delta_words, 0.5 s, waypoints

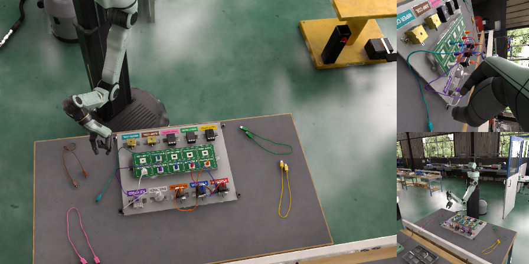R -310 1777 855, 0 75 -66, 100 0 0, 16, tips 19 32 149, 20 81 150, 8 52 90, -14 48 80. Base. Camera 2754, 7 87 48, 100 -8 0

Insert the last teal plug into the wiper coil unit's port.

R up 9 near 4 tipaway 3 cw 3 tipright 1 close 9t501508498i501493498m500501499r500500500
